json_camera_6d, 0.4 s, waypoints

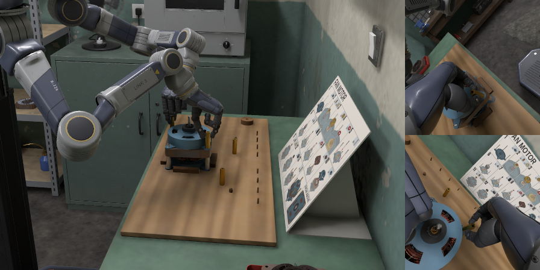R 13 -3 1333, -2 92 39, 98 -5 17, 4, tips 15 34 124, 16 61 125, 7 45 63, -10 42 56, -22 42 51. L -91 -49 1437, -2 92 39, 34 -36 87, 4, tips 16 -33 124, 16 -59 125, 6 -45 62, -10 -42 56, -22 -42 50. Base. Camera 643, 2 -92 -39
{"right": {"position": [0.013, -0.003, 1.333], "rotation": [-0.173, -0.388, 0.905, 0.985, -0.052, 0.166], "gripper": 0.004, "thumb": [0.015, 0.034, 0.124], "index": [0.016, 0.061, 0.125], "middle": [0.007, 0.045, 0.063], "ring": [-0.010, 0.042, 0.056], "little": [-0.022, 0.042, 0.051]}, "left": {"position": [-0.091, -0.049, 1.437], "rotation": [-0.939, -0.149, 0.309, 0.342, -0.364, 0.866], "gripper": 0.004, "thumb": [0.016, -0.033, 0.124], "index": [0.016, -0.059, 0.125], "middle": [0.006, -0.045, 0.062], "ring": [-0.010, -0.042, 0.056], "little": [-0.022, -0.042, 0.050]}, "base": [0.000, 0.000, 0.000]}

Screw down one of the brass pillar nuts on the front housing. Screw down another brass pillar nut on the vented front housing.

{"right": {"position": [0.014, -0.003, 1.332], "rotation": [-0.795, -0.247, 0.553, 0.606, -0.299, 0.737], "gripper": 0.007, "thumb": [0.015, 0.031, 0.124], "index": [0.016, 0.062, 0.125], "middle": [0.007, 0.043, 0.066], "ring": [-0.010, 0.041, 0.059], "little": [-0.022, 0.040, 0.053]}, "left": {"position": [-0.091, -0.050, 1.437], "rotation": [-0.922, 0.142, -0.361, -0.388, -0.366, 0.846], "gripper": 0.005, "thumb": [0.016, -0.033, 0.124], "index": [0.016, -0.059, 0.125], "middle": [0.006, -0.045, 0.062], "ring": [-0.010, -0.042, 0.056], "little": [-0.022, -0.042, 0.051]}, "base": [0.000, 0.000, -0.001]}
